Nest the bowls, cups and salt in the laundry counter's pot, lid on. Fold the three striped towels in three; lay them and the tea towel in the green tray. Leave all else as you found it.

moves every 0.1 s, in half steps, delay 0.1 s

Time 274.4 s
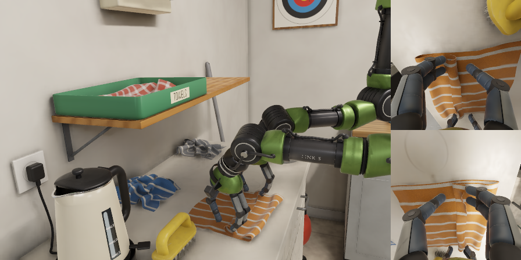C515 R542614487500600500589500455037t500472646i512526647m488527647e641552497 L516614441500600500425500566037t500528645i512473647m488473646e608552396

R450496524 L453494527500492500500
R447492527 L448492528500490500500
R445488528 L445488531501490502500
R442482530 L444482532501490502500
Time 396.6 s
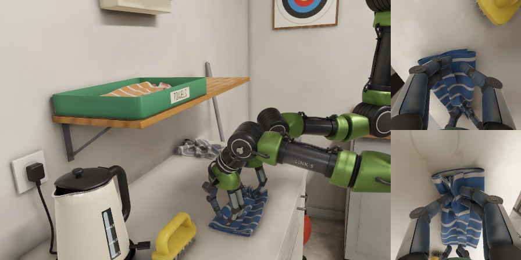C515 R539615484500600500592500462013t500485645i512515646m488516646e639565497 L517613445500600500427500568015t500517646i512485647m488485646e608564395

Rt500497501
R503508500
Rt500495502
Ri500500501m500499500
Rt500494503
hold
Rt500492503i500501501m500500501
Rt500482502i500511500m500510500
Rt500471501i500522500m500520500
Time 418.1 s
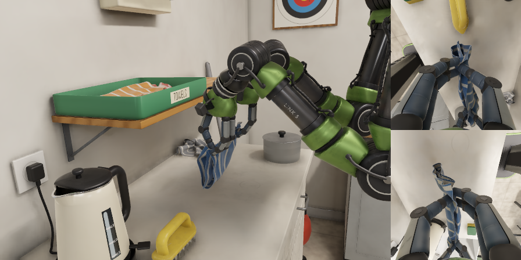C515 R531561481488599506592514462000t500488643i512500645m488500646e618560490 L511560442488599506429487569000t500512643i512499645m488501645e589564404

R468398508505500509500 L469398506503500510500
R469398506505500509500 L469398506503500510500
R469398506506500511500 L469398506504500512500
R472398507506500511500 L471398505506500511500
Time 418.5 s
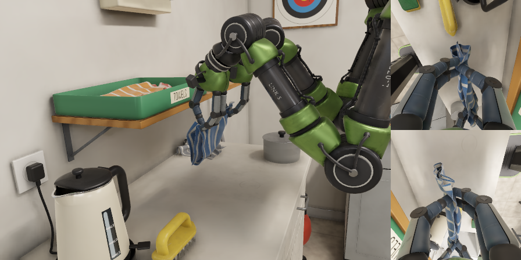C515 R525545483483598508591519463000t500488643i512500645m488500646e607555487 L506545444483598508429482569000t500512643i512499645m488501645e574561409

R475398507506500513500 L474398505507500512500
R477398506506500513500 L477396506506500513500
R478396507506500513500 L478396507506500513500
R479396509507500515500 L481396508506500513500
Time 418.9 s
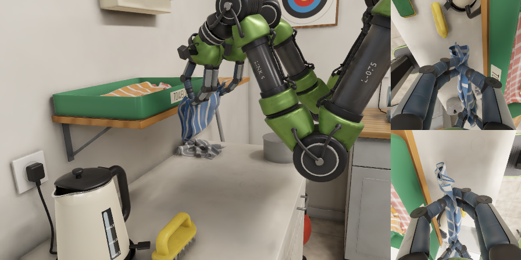C515 R521531484477597511590525464000t500488643i512500645m488500646e599551485 L501531444478597511431476568000t500512643i512499645m488501645e564558412

R479396509507500515500 L481396508506500513500
R479398509507500515500 L479396509507500515500
R476400509507500515500 L475398510507500515500i500518489
R469404512506500513500 L469404512507500515500
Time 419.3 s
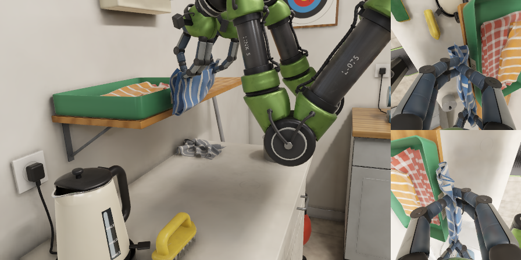C515 R516513485469594515587534465000t500488643i512500645m488500646e588542481 L497513446470594515433468567000t500512643i512499645m488501645e547548418

R456418519507502512500 L456418519506500513500
R444434529506502511500 L444434526506500511500
R432456536506500511500 L432456533505500509500
R424474540 L424472540503500508500
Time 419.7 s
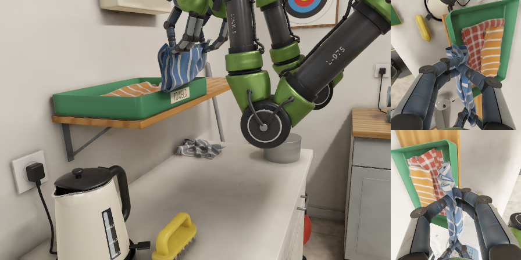C515 R509501488464591518585541466000t500488643i512500645m488500646e580534482 L489501449464591518435461566000t500512643i512499645m488502645e538540422

R423486541503500508500 L421486542503500508500
R421492542501500507500 L421492542503500508500
R423496541501500507500 L421496539503500508500
R424498540502500506500 L423498538
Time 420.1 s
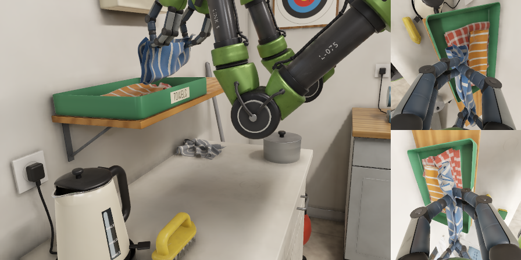C515 R496499495461590520583544466000t500488643i512500645m488500646e575530486 L477498456461590520436458565000t500512643i512499645m488502645e535537424

R426502538502500506500 L426502538
R429508536 L429506536501500504500
R432512536500500503500 L433510535
R438518534 L436516532
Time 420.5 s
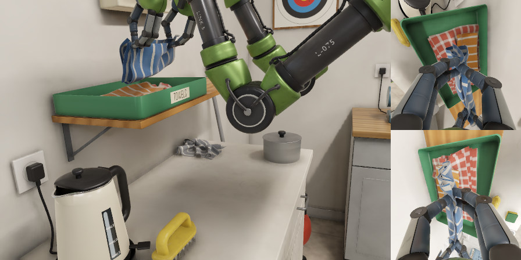C515 R486499500459589521582546467000t500489643i512500645m488500646e573528489 L466499461460589520437457565000t500512643i512499645m488502645e534534425

R441520532499500498500 L441518532500500500500
R447524529 L445520528499498498500
R456522525499500498500 L455518523
R466516519 L466516519499500498500
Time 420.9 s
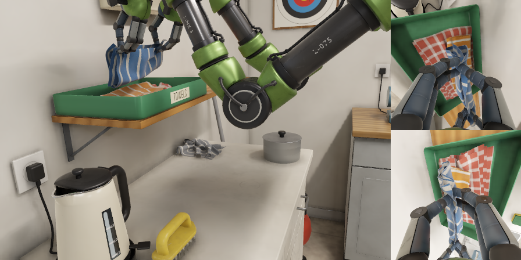C515 R476502505460589521583545466000t500489643i512500645m488500646e570525492 L456502466460589520437457565000t500512643i512499645m488502645e532532426

R482508512
R493504508
hold
L503498500
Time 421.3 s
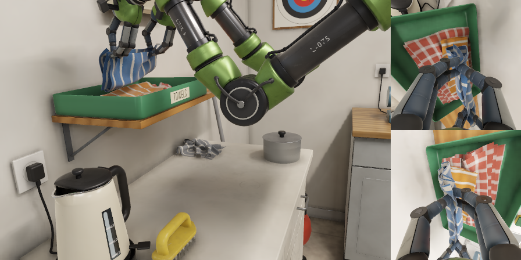C515 R471504507460589520583545466000t500489643i512500645m488500646e569523494 L451504468461590520437458565000t500512643i512499645m488502645e531531427

hold
hold
R503498500499500498500
hold
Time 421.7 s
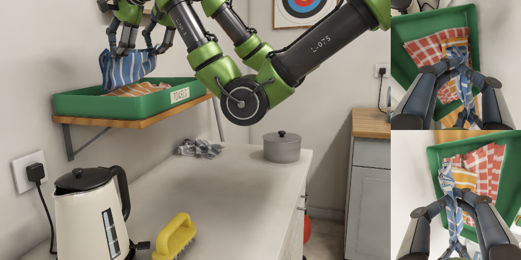C515 R471504507460589520583545466000t500489643i512500645m488500646e569523494 L451504468461590520437458565000t500512643i512499645m488502645e531531427

R504498502
R506504501 L506504501499500498500
R506512501499500498500 L506510501498500497500
R506522501496500495500 L506520501496500495500
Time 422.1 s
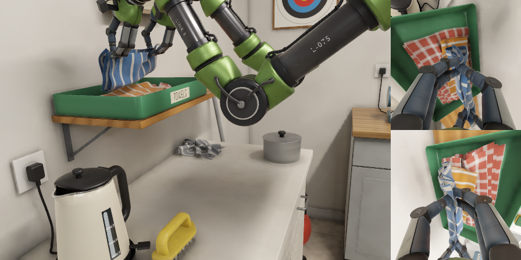C515 R471505507461590520583544466000t500489643i512500645m488500646e569523494 L451504468461590520437458565000t500512643i512499645m488502645e531531427

R507528499497500492500 L507526499497500492500
R508532501495500491500 L509532498497500492500
R512532499495500491500 L510534497495500491500
R518530496495500491500 L516532495495500491500
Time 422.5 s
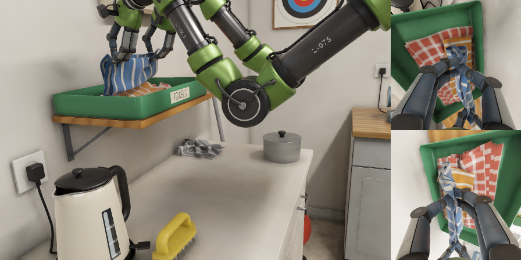C515 R471508507464591518585541466000t500489643i512500645m488500646e569524494 L452508468464592518435461566000t500512643i512499645m488502645e532532427

R521528494495500491500 L521530494495500491500
R525526490495500491500 L524526491495500491500
R527524489495500491500 L527524489495500491500
R530524489495500491500 L527522489495500491500
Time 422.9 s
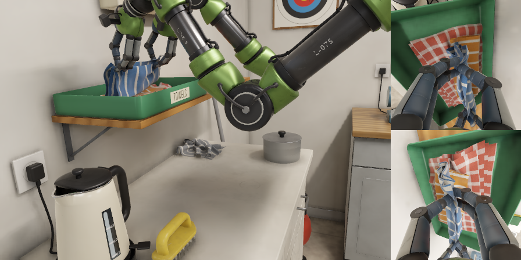C515 R474514506469594516587535465000t500489643i512500645m488500646e571526494 L454514467469594516433467567000t500512643i512499645m488502645e534535426

R528524490495500491500 L527522489495498491500
R528524490495500491500 L528524490495500491500
R528524490495500491500 L528524490495500491500
R527524492497500492500 L528524490495500491500
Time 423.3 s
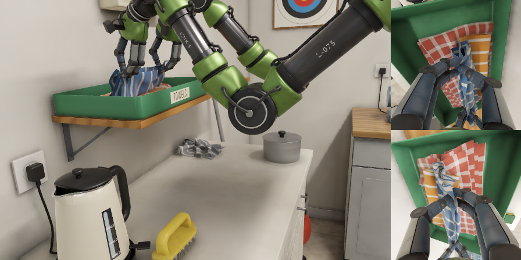C515 R478518504473595513588530464000t500489643i512500645m488500646e573528494 L458518465474596513432472567000t500512643i512499645m488502645e536537425

R525526490497500492500 L527524489497500492500
R525526490497500492500 L525526490497500492500
R525526490497500492500 L525526490497500492500
R525526490497500492500 L525528490497500492500
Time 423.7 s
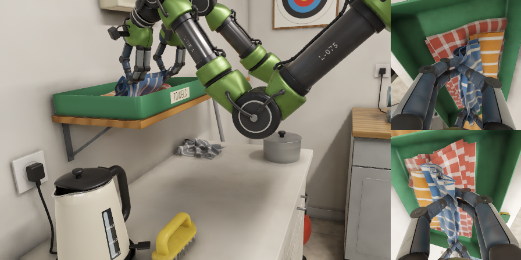C515 R481522502477597511589525463000t500489643i512500645m488500646e575531494 L462522463478597511431476568000t500512643i512499645m488502645e538539424

R525528490497500492500 L525528490495500494500
R524528491 L524528491496500495500
R524528491496500495500 L522526493496500495500
R521524494 L519524492
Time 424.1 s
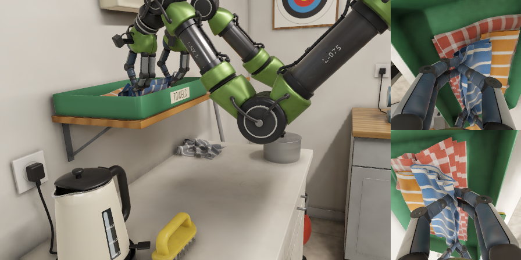C515 R484526501480598510590522463000t500489643i512500645m488500646e576533493 L465526461481598510430479568000t500512643i512499645m488502645e540541423

R516518495498500497500 L516518495
R512510499 L510510497499500498500
hold
hold
